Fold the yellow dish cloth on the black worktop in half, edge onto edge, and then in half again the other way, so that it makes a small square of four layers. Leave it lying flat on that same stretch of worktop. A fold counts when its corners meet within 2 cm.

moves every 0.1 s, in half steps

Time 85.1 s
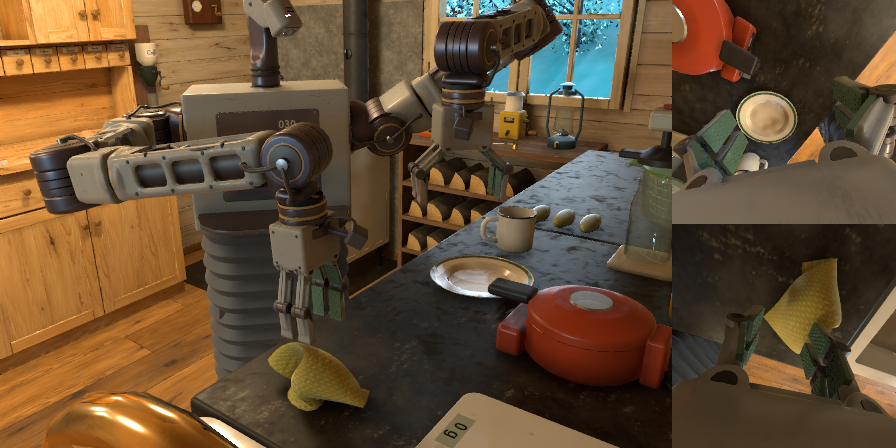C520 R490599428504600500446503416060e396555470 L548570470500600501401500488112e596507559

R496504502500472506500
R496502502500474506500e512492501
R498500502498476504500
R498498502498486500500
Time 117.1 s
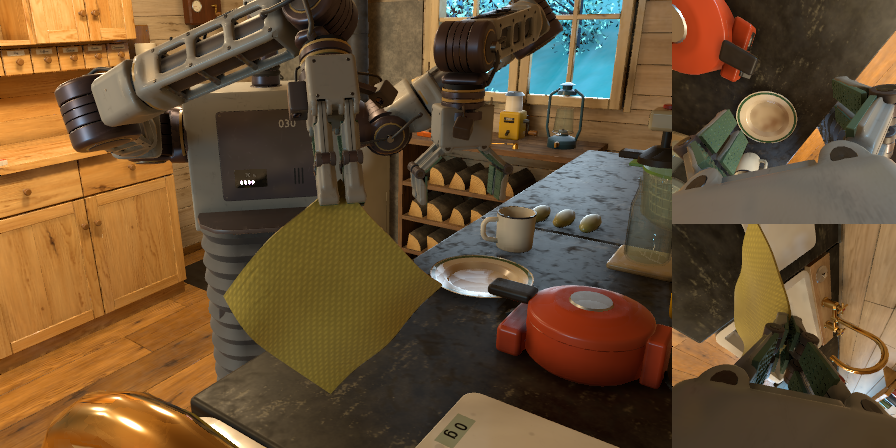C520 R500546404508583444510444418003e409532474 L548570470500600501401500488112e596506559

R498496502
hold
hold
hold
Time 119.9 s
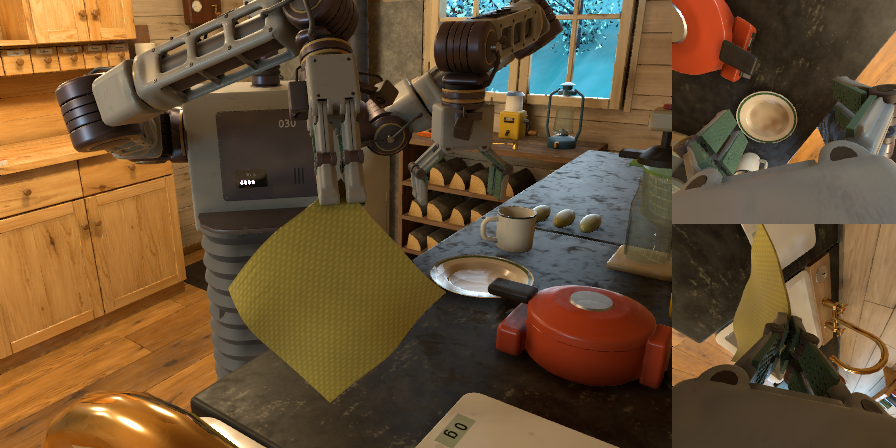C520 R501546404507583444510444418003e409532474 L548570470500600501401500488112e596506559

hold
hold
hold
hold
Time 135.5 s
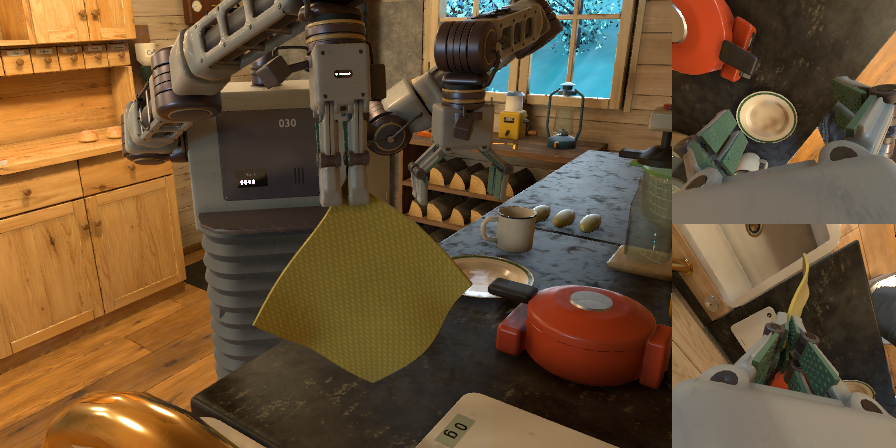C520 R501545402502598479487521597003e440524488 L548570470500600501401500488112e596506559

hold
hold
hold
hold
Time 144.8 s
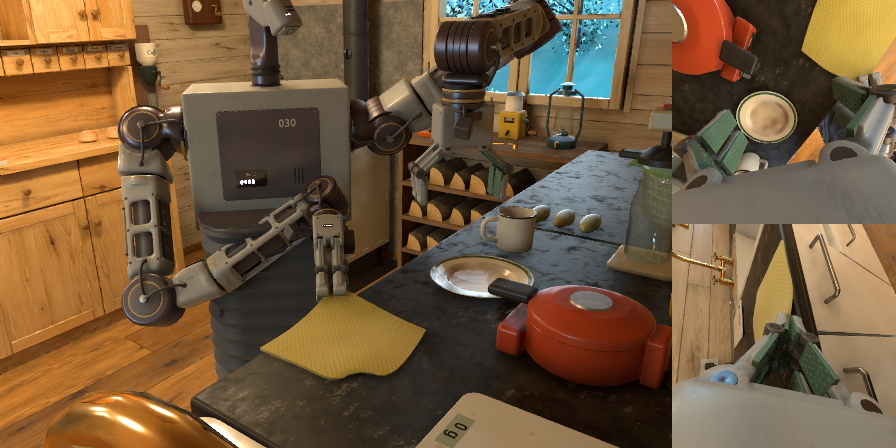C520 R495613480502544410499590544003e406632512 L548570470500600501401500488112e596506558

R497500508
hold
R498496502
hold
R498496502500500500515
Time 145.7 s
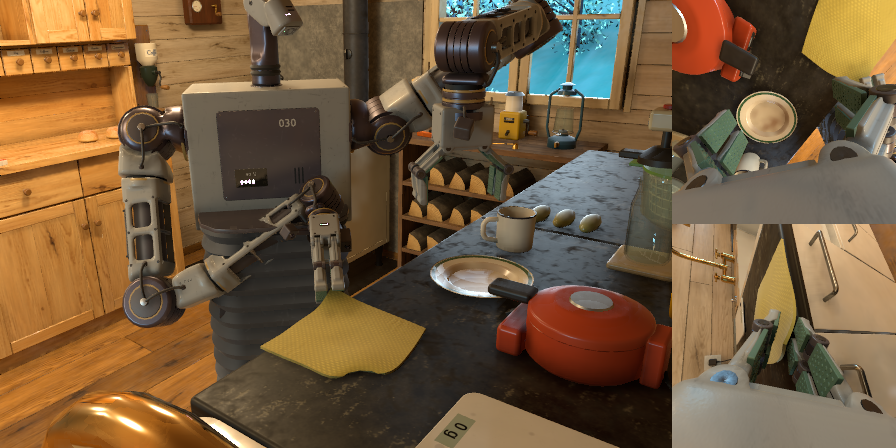C520 R494613482508543410500590544022e402636518 L548571470500600501401500488112e596506558

R468494532499476490500e428522549
R468484528501474492505e432516549
R482452503500480498500e479518549
R496426472500484502505e533516542
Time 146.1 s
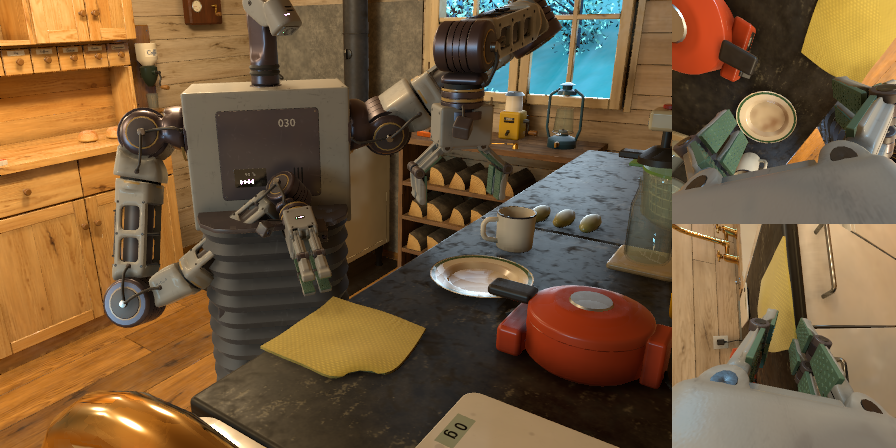C520 R488608486525543413497590544027e391640529 L548570470500600501401500488112e596506558

R503436450504480504500e535506512
R504458440508472507506e512494479
R502472442510468507500e496488466
R500480448512468507506e495486464
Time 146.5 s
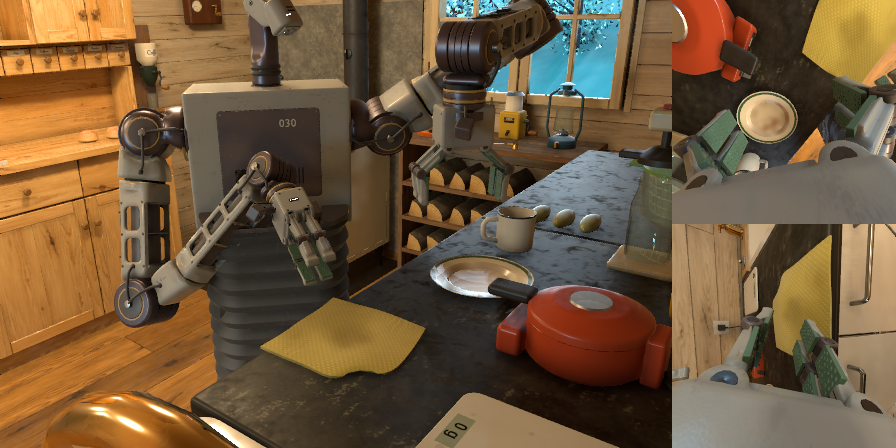C520 R489599474539549422484587547038e395640527 L548571470500600501401500488112e596506558

R501486454511470511500e501482458 L498496506
R505488458507470517507 L501494510
R507490462502474524500 L505494514
R504492466500480528508 L507494521
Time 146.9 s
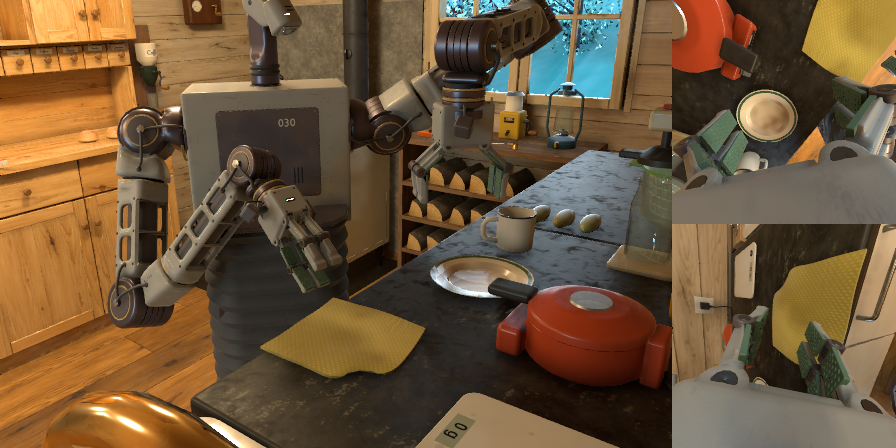C520 R491597464548560436463580546051e396635517 L549570472500600501401500488112e597507560

R504494470500480530500 L510490527
R506496472502480530508 L512488529
R506496474504480530500 L512488533
R506496476504480528508 L513488537
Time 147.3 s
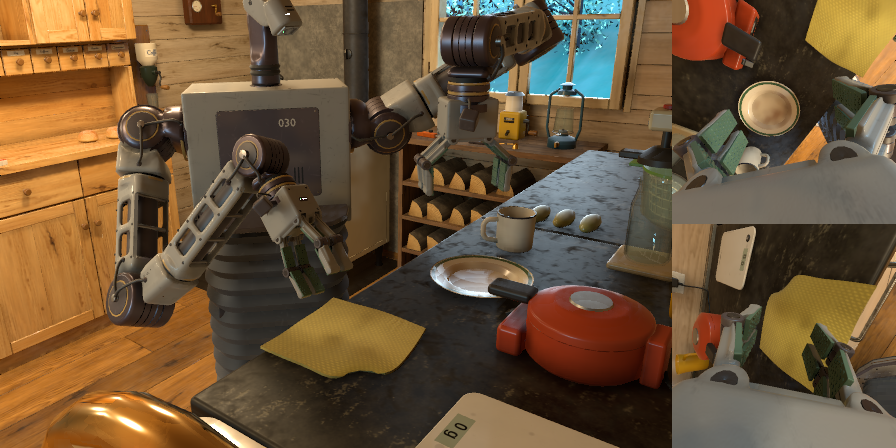C520 R492596457542571444438568540065e401628505 L552569478500600501401500488112e600511566

R506496476504478526500 L515488541
R506496478504478526508 L517486543
R505496480504478526500 L519484545
R505496482506476526506 L519486547
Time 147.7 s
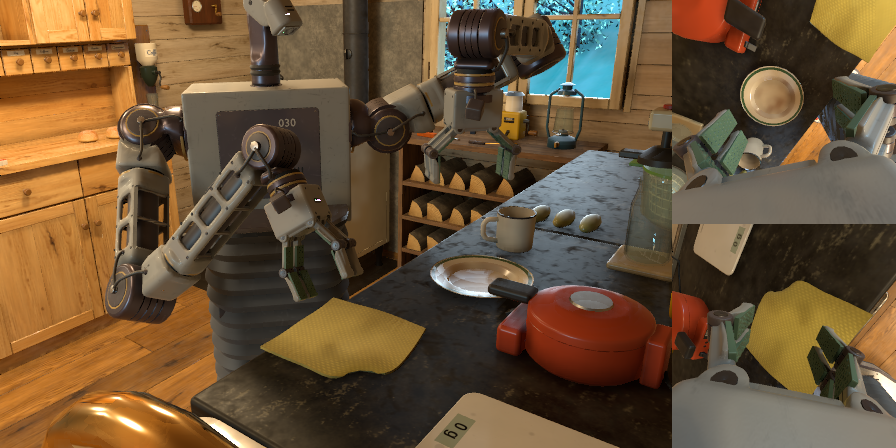C520 R494596452535581453419551530080e405620496 L556566487500600500401500488112e605520574

R505498486506474524500e505454458 L519486547
R505498488506474523505e488442449 L521486550
R503498490504474522500e478434446 L521484550
R502498496505474520504e479434452 L519486545
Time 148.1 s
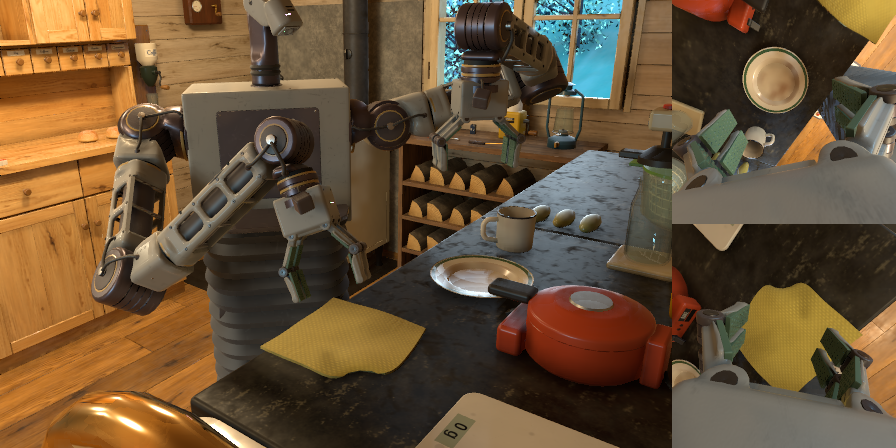C520 R496596448527589463407534514090e404608486 L560563497499600500401499488112e611535579

R500498500505480514500e486454469 L512490533
R498498500503488508500e491474483 L505492520
R498498502502492504500 L503494512
R498498502500494502500e495484492 L503494512
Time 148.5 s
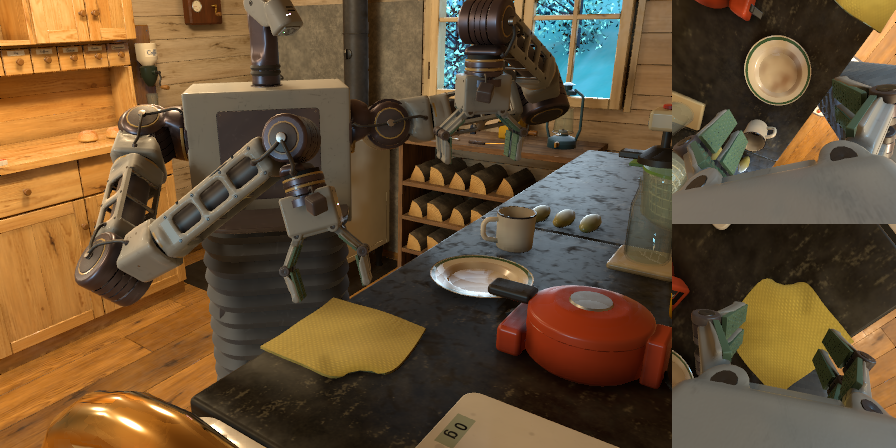C520 R496597448523592469403526504094e402601481 L562562502500600501401500488112e613545578

R500500502502494504500e493480489 L503496512
R500498502502492504500 L503494512e502508504
R500498502502492504500e497484492 L503494514e499502508
R500498502502494504504 L501494514e500502506
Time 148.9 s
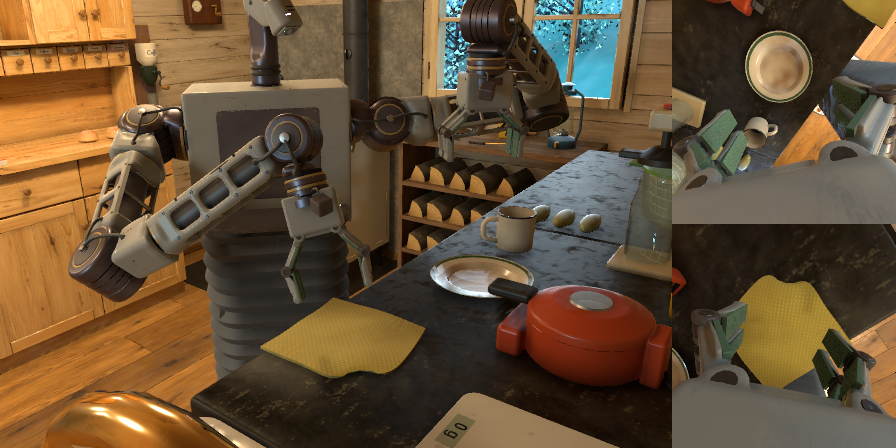C520 R497597448522593471403522499094e400597479 L564562504500600501401500488112e613548578

R498498500502494504500e497482490 L501494512e501496510
R500500502502492504500 L503496512e499494514
R498500502502492504500e495480492 L503496514e499494516
R500498502502490504500 L503496514e497494514
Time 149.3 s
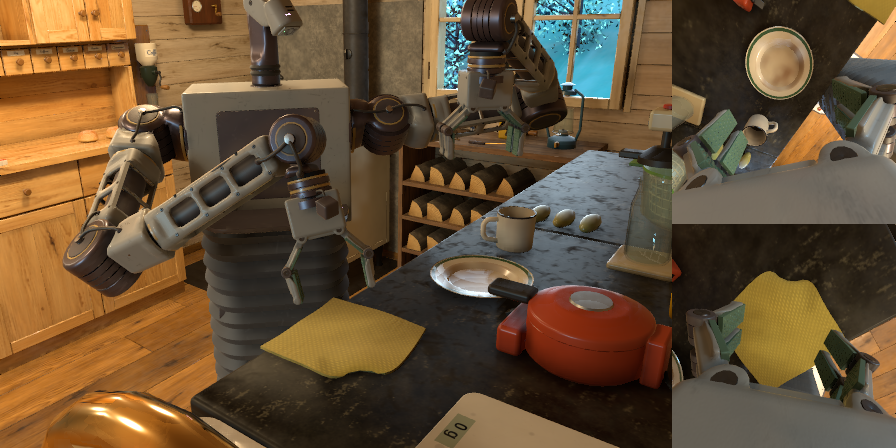C520 R497598448520594473402519493098e399593477 L564561506500600501401500488112e613547581

R498498500500492504500e497480492 L503494514e497494516
R500500502502492504500 L503496514
R498498502502492504500e497480492 L503494512
R500502502502488506504e495472490 L503494514e492480526
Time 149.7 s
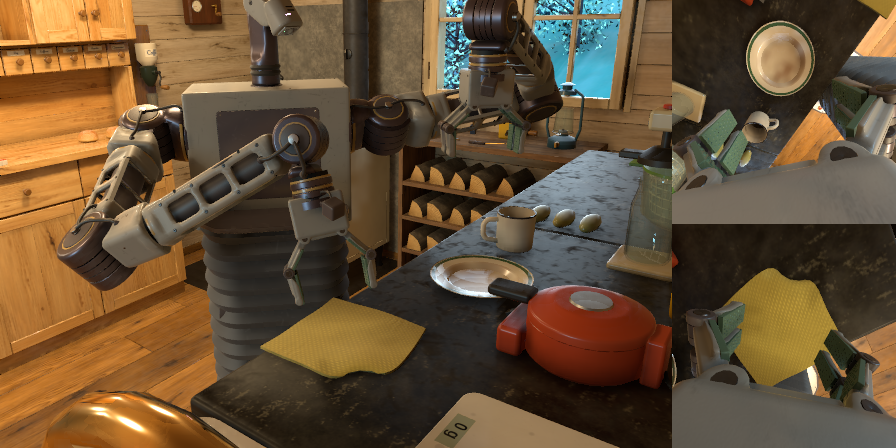C520 R497598448518595476402516487098e398589476 L565561508500600501401500488112e612544587

R500506500503480510500e493456483 L507492521e485460547
R502508502507472515507e495442482 L508490527e476452560
R502510502507468515500e497440484 L508490527e476462552
R502512502507468513503e507460490 L506492523e481474537
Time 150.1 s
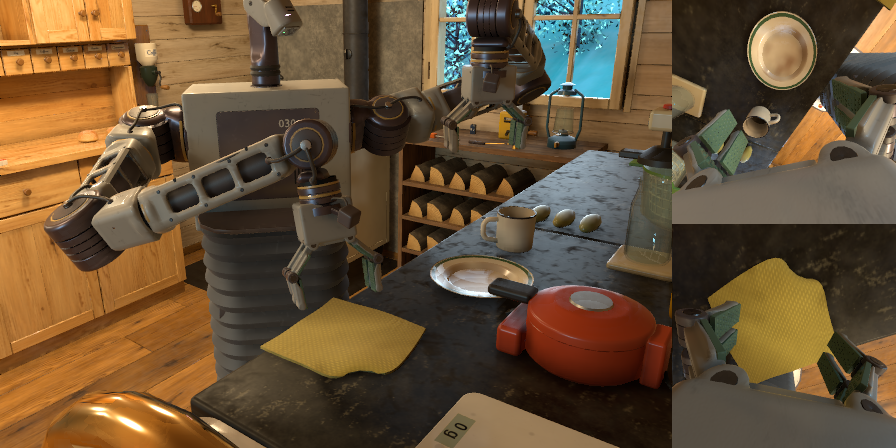C520 R498600448513598482405507468105e397578472 L568559513500600501401500488112e607535599

R502516502507468513500e514482497 L503494514e486480527
R504518502509468513500 L501496508e489482513
R504518504509466511500
R504518504507466509503
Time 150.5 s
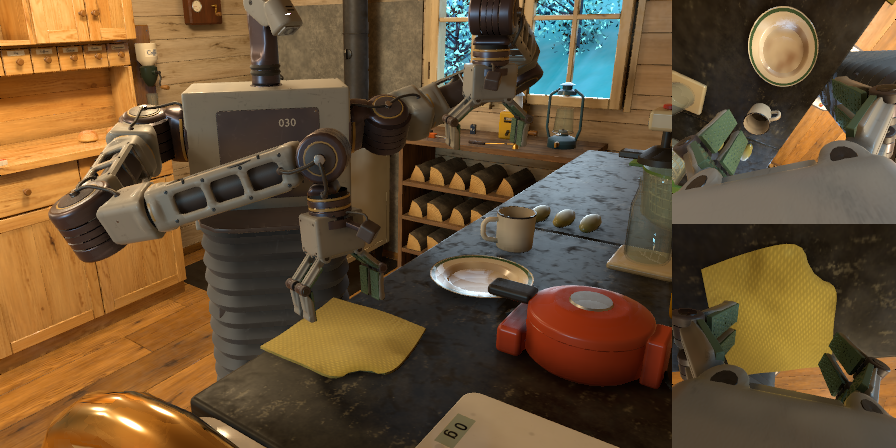C520 R499605448507599491416501445108e400575472 L569559515500600501401500488112e604532603

R502520506507466509500
R502522506507466509500
R503522508508466507500
R501520508506470504500
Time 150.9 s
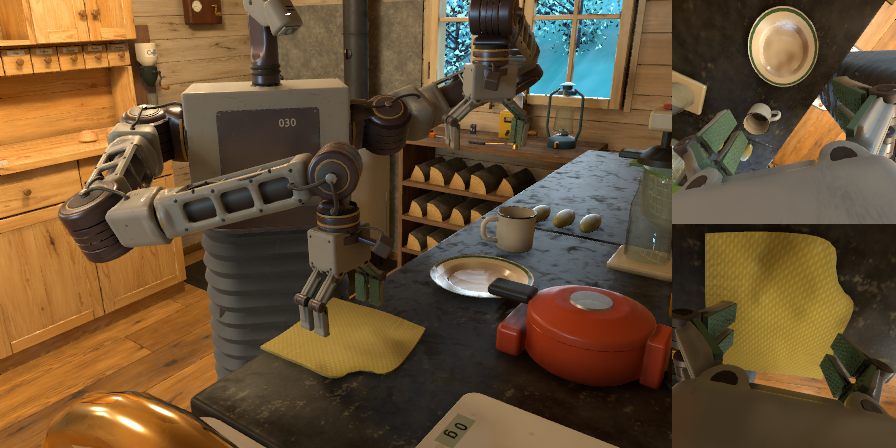C520 R501610449502600499434500425111e404576472 L569559515500600501401500488112e604532604

R498510504502484502500
hold
hold
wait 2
L496494504
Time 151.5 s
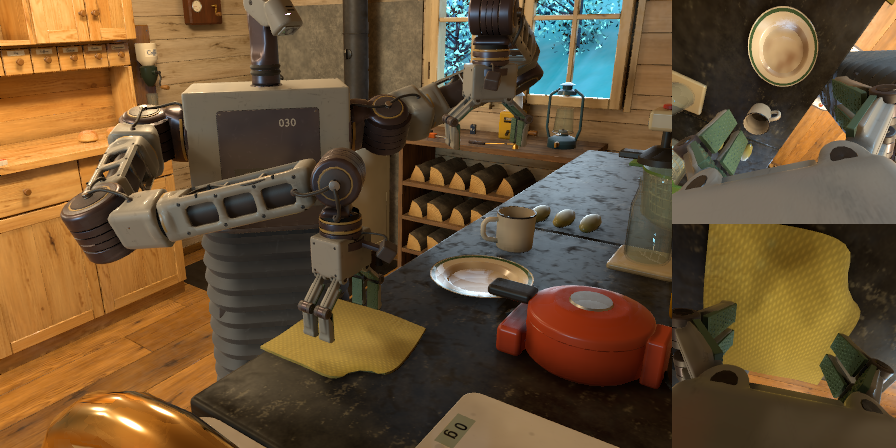C520 R501612449501600500439500421111e404576472 L569559515500600501401500488112e604532603

hold
L496496504
hold
L498496504
hold
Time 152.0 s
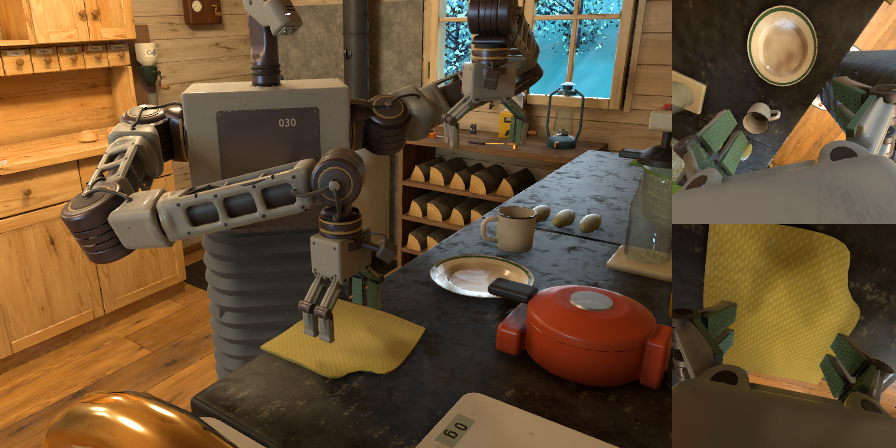C520 R501612449501600500439500421111e404576472 L568558515500600501401500488112e604532604

R502506504
R506520504
R508526505
R508524503500500500500
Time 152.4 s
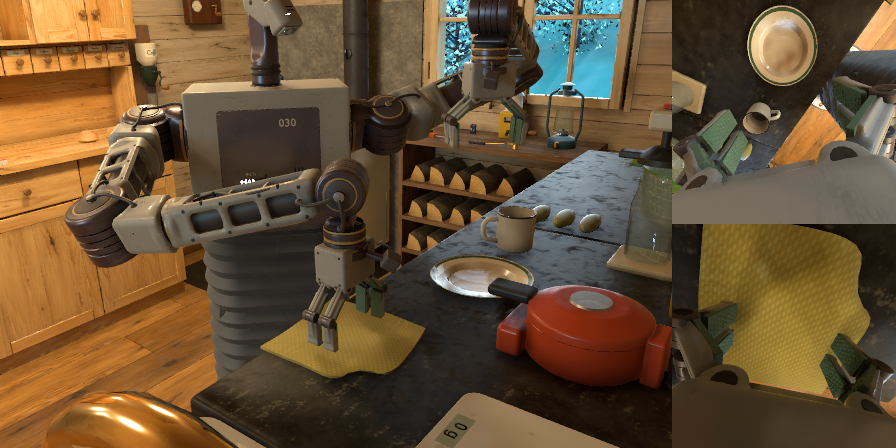C520 R502617450500600500439500421111e405578472 L568558515500600501401500488112e604532604

R504518502
R498514502
R496508502
R498506502
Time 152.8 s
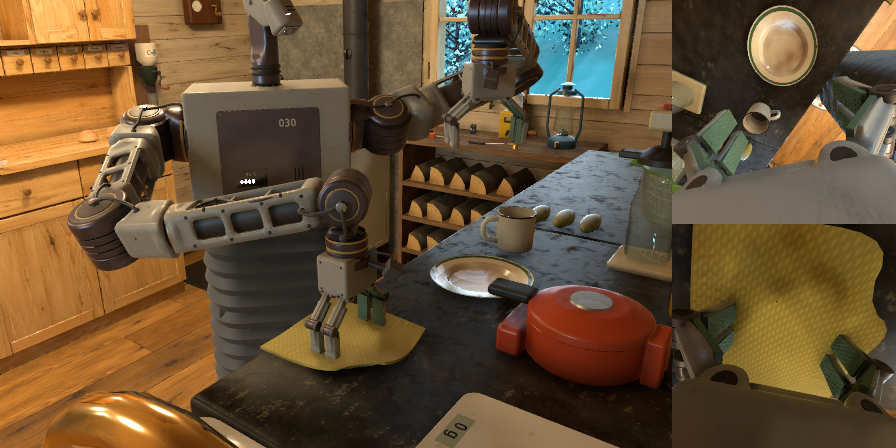C520 R503620450500600500439500421111e406579473 L568558515500600501401500488112e604532604

R498504502
R498504502
R496504496
R491504487
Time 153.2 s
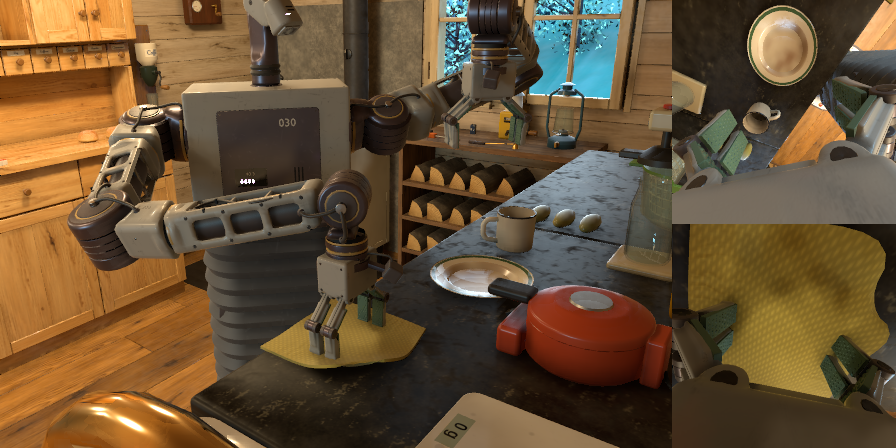C520 R502620449500600500439500421112e406580473 L568558515500600501401500488112e604532604

R486502477
R482502469
R479502460
R477504454
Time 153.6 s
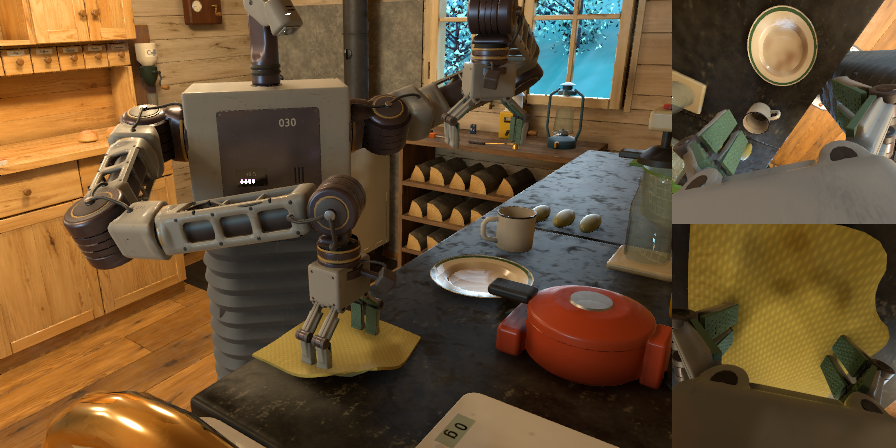C520 R499620442500600500439500421112e404579473 L568558515500600501401500488112e604532603

R475504452
R473502452
R473502450
R473502450
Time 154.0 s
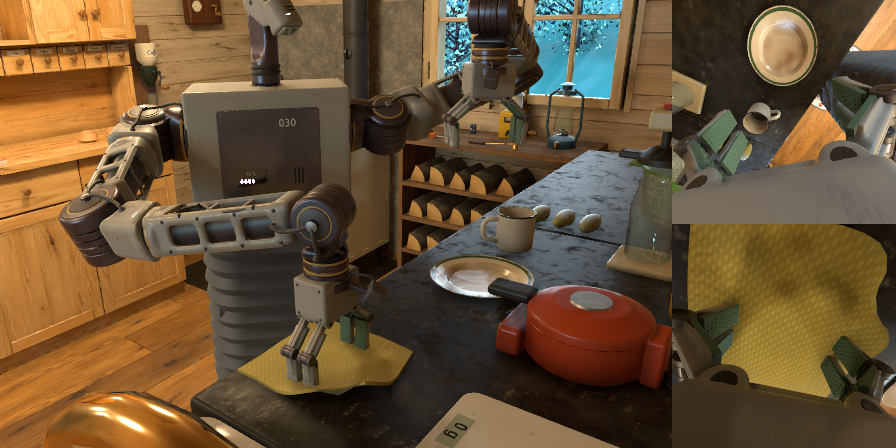C520 R495620432501600501439501421112e403578472 L568558515500600501401500488112e604532604

R475502454
R477502458
R480502465
R482502471
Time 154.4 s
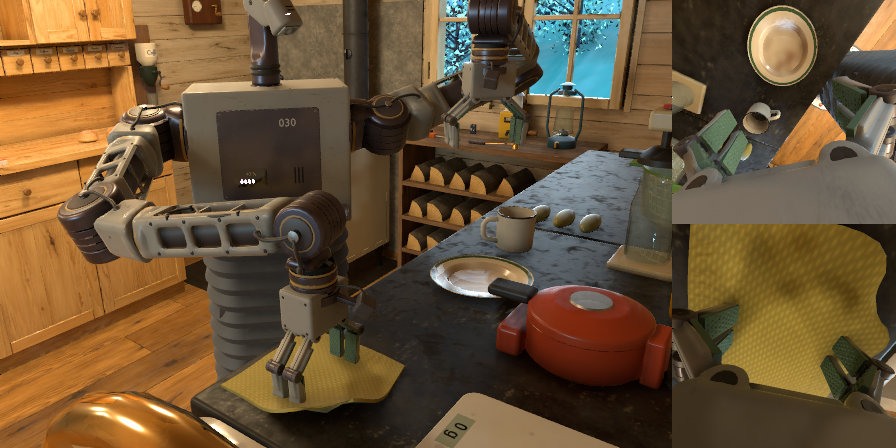C520 R491620423500600501439501421112e403576472 L568558515500600501401500488112e604532604

R487502481
hold
hold
hold
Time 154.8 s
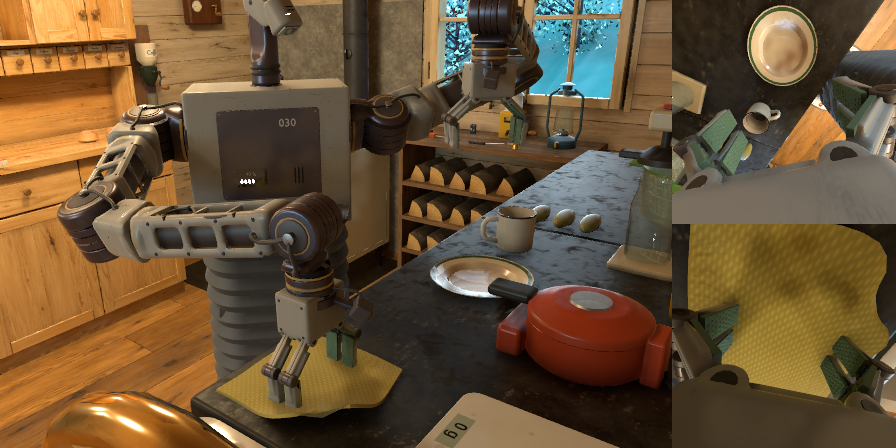C520 R490620422500600500439501421112e403576472 L568558515500600501401500488112e604532604

hold
R496504502500504500500
R496504506500514500500
R497502510500524502500
R497504512500528502500
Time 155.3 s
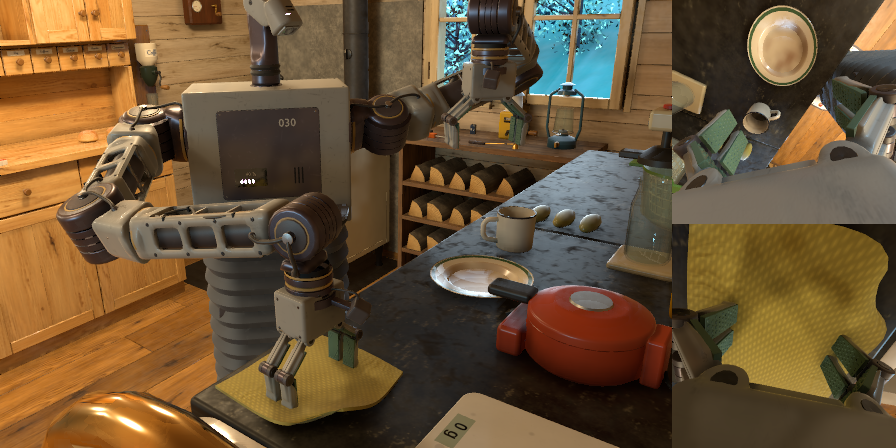C520 R490620422500600500432500427112e403576472 L568558515500600501401500488112e604532604

R497504514500528500500
R497504516500528500500
R497504518500530500500
R495502520500532500500
